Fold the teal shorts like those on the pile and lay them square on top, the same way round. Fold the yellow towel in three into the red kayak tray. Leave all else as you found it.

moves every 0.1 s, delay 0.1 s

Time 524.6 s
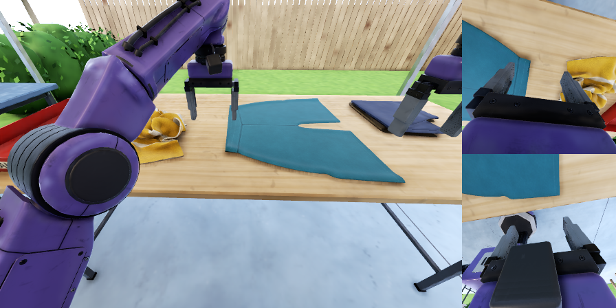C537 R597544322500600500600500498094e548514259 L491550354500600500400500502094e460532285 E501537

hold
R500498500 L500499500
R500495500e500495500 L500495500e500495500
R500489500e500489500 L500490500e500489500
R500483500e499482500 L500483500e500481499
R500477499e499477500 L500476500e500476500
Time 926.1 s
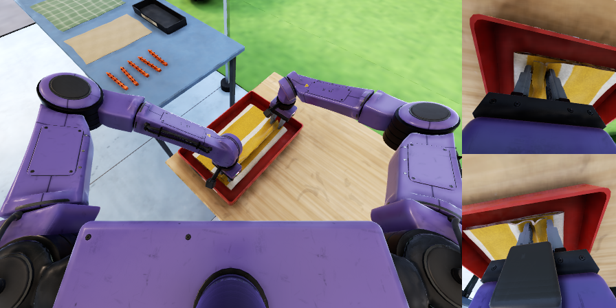C564 R554660362500600500573500431037e601576298 L498661303500600500428500569036e425566310 E500564

R504501497500500500504 L502499497500500500505
R503501497 L502500497
R503501497500500500504 L503500496500500500504
R503500497 L503500496
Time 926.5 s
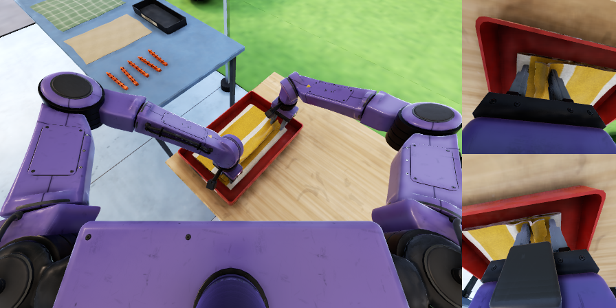C564 R555661361500600500573500431045e602576298 L499660302500600500428500569045e426566311 E500564

R503501497 L503499496
R503501498
hold
R501501500
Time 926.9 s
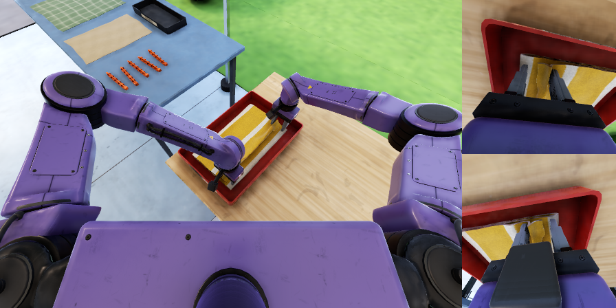C564 R556661361500600500573500431045e603576297 L500660301500600500428500569045e427566311 E500564

R500501500
hold
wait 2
R500498500 L500499500
R500496500 L500497500500500500497
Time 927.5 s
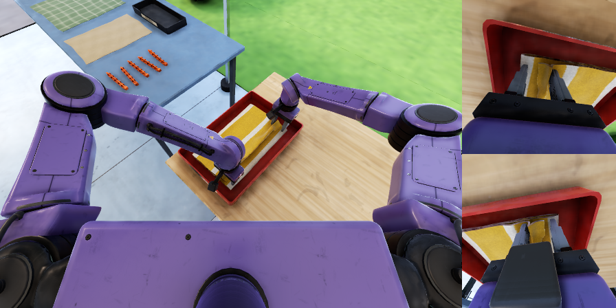C564 R556661361500600500573500431045e603576297 L500660301500600500428500569045e427566311 E500564

R500493500 L499496501
R499493501499501500492 L499496501500499499494
R498495501 L498497502
R497497502500500500494 L497498502500499500493
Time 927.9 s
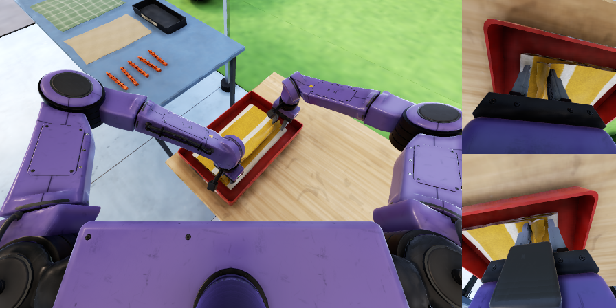C564 R556659361500600500572500431037e603575297 L500659301500600500427500569036e426565311 E500564

R496499503500500500500 L496499504500500500500
R496500504500500500494 L496500505500500500493
R496500504 L496500505
R495500504500500500493 L495501505500500500493
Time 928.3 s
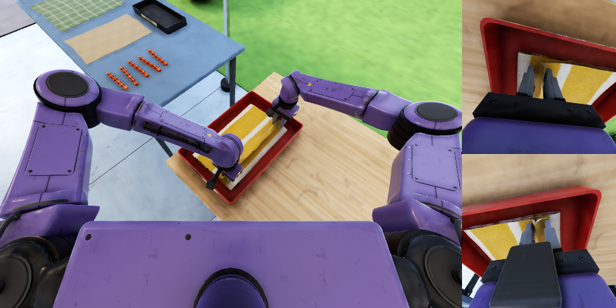C564 R555659362500600500572500431025e601575298 L499659302500600500427500568022e425565310 E500564

R496500503 L496501504
R497501503 L497501504
R498502502 L498501502
R499503501 L499502501
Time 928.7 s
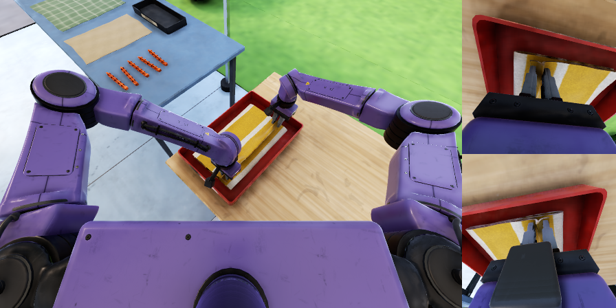C564 R554659363500600500572500431018e600575299 L498659304500600500427500568015e424565310 E500564

R499503500 L499503500
R500503499 L500504500
hold
R500502500
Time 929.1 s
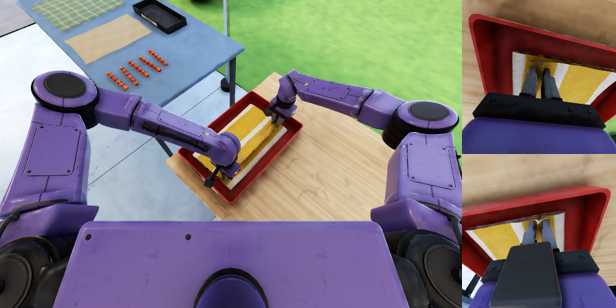C564 R554660363500600500572500431018e600576299 L497660304500600500427500568015e424565310 E500564

R500501500
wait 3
R500501500 L500501500
R500502500
R500503500 L500502500
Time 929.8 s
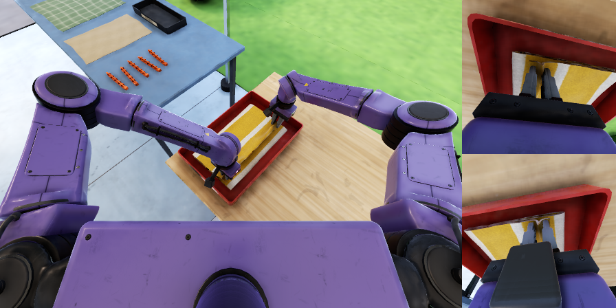C564 R554660363500600500572500431018e600576299 L497660304500600500427500568015e424565310 E500564

R500503500
R500503500
R500503500 L500502500
hold
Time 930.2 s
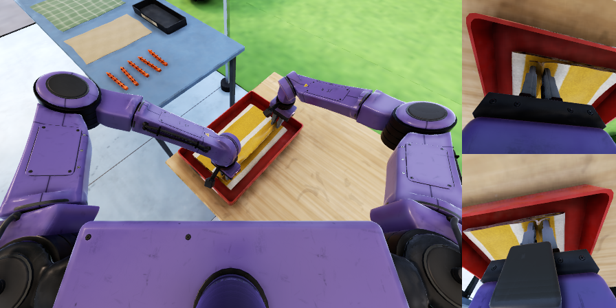C564 R554661363500600500572500431018e600576299 L497661304500600500427500568015e424566310 E500564

hold
R500502500 L500501500
L500501500
L500502500
R500502500
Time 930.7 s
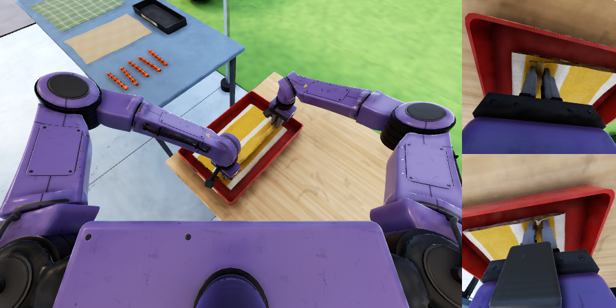C564 R554662363500600500572500431018e599577299 L497661304500600500427500568015e424566310 E500564

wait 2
R500502500
R500503500 L500502500
hold
R500503500500500500504 L500502500500500500504
R501502499 L500501499
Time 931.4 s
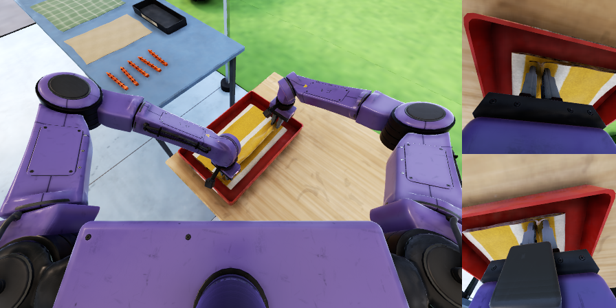C564 R554662363500600500572500431019e599577299 L497662304500600500427500568015e424566311 E500564

R502502499500500500505 L501501499500500500506
R502502498 L501501498
R503502498500500499504 L502501498500500500504
R503502498 L502501497
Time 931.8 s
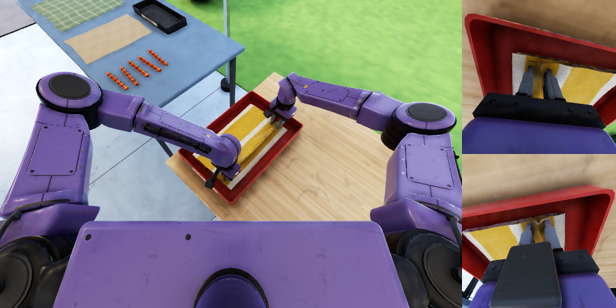C564 R554662363500600500572500431029e600577299 L498662304500600500427500569026e425566311 E500564

R503502498499500499504 L502501497499500500504
R503502498499500500500 L502501497
R503502498499500500504 L502501498499500500504
R503502498500500500500 L503501498
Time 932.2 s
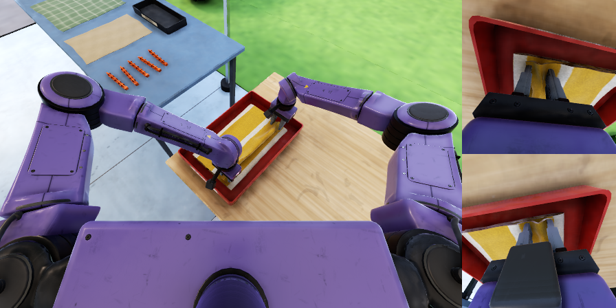C564 R555662362500600500572500431037e600577299 L498662303500600500427500569034e425566311 E500564

R503502497500500500504 L503501498500500500504
R504502497 L503501497
R504503497500500500504 L502501498500500500504
L502500497
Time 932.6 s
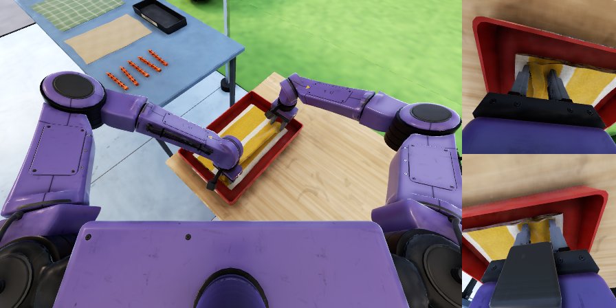C564 R556662361500600500572500431045e601576298 L499662302500600500427500569042e426566311 E500564

R503502498500500500504 L502500498500500500504
R503502498 L503501497
R503502498
R503502498 L502501498
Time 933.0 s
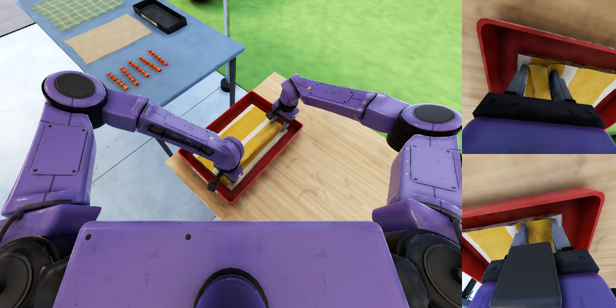C564 R556662361499600500572501431048e602576298 L500662301500600500427500569046e427566311 E500564

hold
hold
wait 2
R501499500499500499500 L500498500
R501496500 L500494500
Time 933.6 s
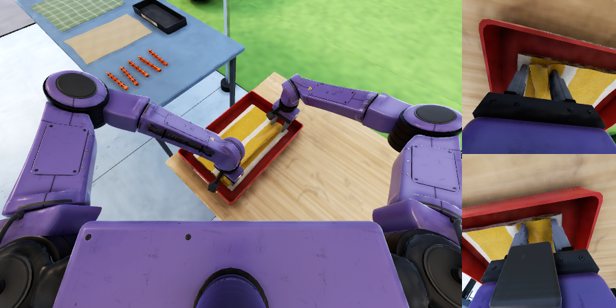C564 R557662361499600500572501431048e603576297 L500662301500600500427500569046e428566311 E500564

R501491500 L501489500
R501488499 L501486500e494493499
R501486499500499499500 L501486500
R501488499500499499488 L500488500499500500490
